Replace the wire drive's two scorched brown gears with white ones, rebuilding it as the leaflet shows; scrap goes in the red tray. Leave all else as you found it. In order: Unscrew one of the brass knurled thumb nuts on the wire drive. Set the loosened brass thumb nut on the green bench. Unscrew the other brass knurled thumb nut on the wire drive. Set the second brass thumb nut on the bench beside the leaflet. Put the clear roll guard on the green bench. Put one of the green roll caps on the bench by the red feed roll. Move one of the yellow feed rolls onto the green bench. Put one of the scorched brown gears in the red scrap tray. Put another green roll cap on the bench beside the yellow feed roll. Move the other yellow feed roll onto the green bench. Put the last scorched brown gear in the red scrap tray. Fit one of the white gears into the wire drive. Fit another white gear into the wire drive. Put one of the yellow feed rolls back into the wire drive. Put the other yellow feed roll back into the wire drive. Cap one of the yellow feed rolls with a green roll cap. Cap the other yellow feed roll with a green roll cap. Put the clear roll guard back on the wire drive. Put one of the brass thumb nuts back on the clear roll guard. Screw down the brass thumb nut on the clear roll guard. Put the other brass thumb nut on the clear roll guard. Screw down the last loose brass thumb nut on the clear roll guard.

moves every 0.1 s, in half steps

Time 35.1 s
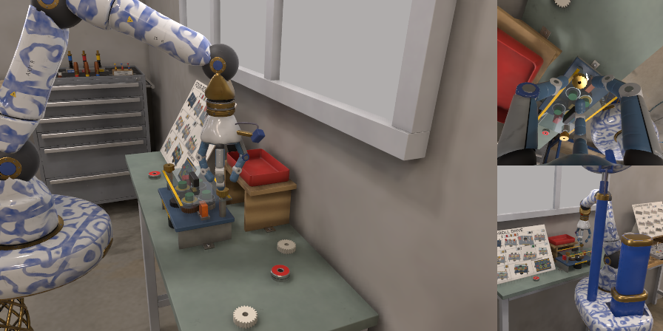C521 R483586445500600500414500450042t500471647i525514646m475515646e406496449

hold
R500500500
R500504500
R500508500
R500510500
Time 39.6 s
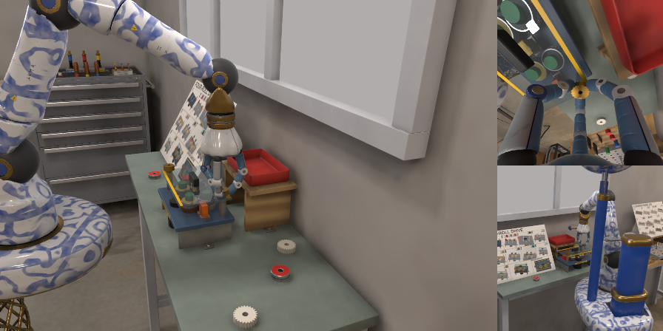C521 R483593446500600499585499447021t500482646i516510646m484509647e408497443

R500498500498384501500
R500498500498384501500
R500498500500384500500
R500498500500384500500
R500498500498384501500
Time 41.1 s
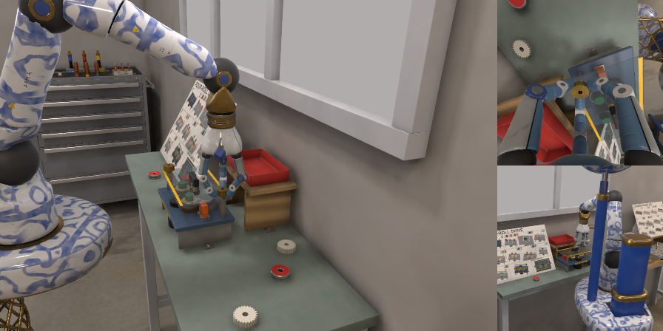C521 R483593446500600500412500548024t500480647i517510646m483510647e410497431

R500500500500570500500t500498500i501501500m499501500
R500500500502608499500t500498500i502501500m498501500
R500498500502616499500t500495500i504503500m494503500
R499498498500616500500t500493500i506503500m493504499
R500500500500618500500m495503499
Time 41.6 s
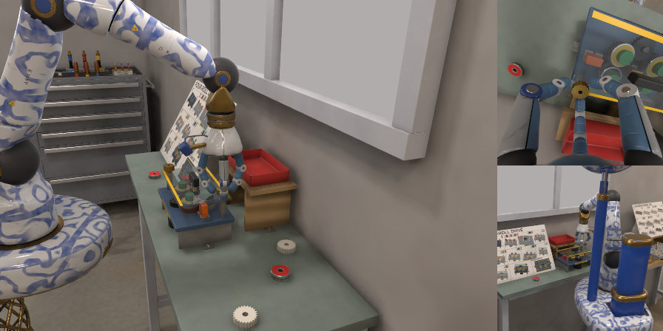C521 R483593446500600499496501600036t500474647i522513646m477513647e409497434

R500500500502616499500
R500500500503616501500
R500500500503616501500
R500500500500616500500
R498500501500614500500
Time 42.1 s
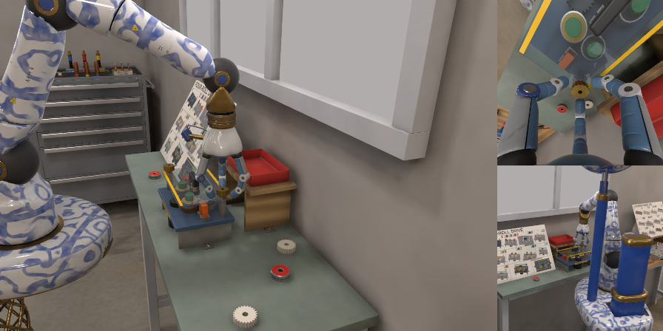C521 R483593446500600499583500556040t500472647i524514646m476514646e409497438

R500500500502616499500
R500500500502616499500
R500498500503616501500
R500498500503616501500
R499500498500614500500
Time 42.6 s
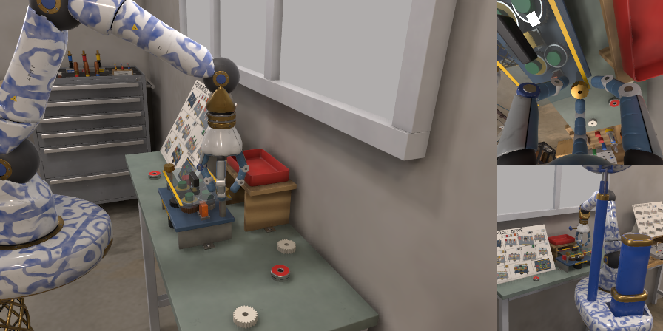C521 R483593446500600500581500441040t500472647i524514646m476514646e409497442

R500500500500616500500
R500500500502616499500
R500500500502616499500
R499500498500616500500t500503500i498499500m502499500
R500500500500616500500t500506500i496498500m504498500
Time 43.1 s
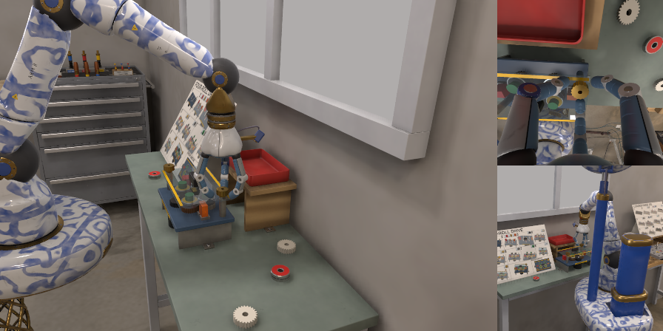C521 R483593445500600499482499402038t500473647i524514646m476514646e408497446

R500500500502616499500
R500500500502616499500t500506500i496498500m504497500
R500500500501608502500t500506500i496497500m504497500
R500498500501566502500t500506500i496497500m504497500
R500500500500524500500t500501500i496497500m504498500
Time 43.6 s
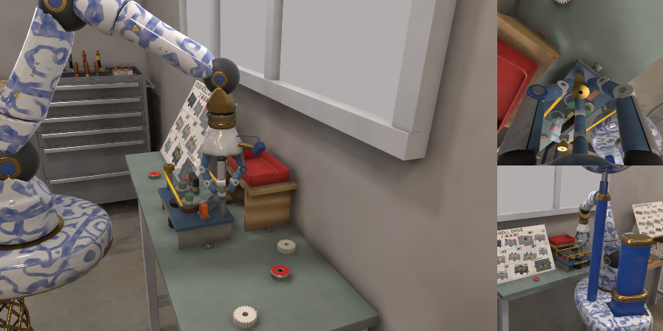C521 R483593446500600500414500450024t500481647i518510647m482510647e408497449

Ri499500500m504498500
Rt500505498i497499499m503499499
R500500500500490500500t500510496i491496496m508496496
R499500498500450500500t500514494i486492493m512493493
R499498498499406498500t500510496i489493495m510494495
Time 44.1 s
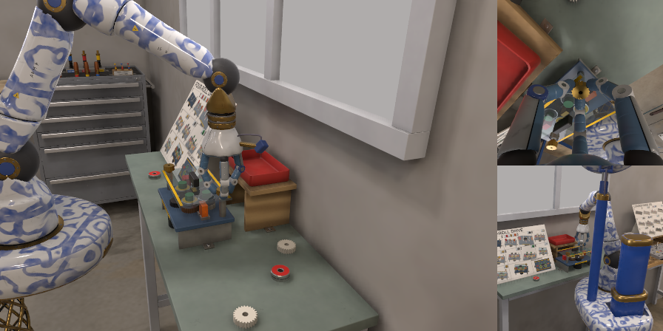C521 R483593446500600500430500429021t500482647i516510646m483509646e408497449

R499498498499386498500t500511496i489493495m510494495
R499498498498384501500t500512495i488492494m512494494
R499498498498384501500t500513494i487491493m514493493
R499498498500384500500t500514493i486490492m515493492
R499498498500384500500
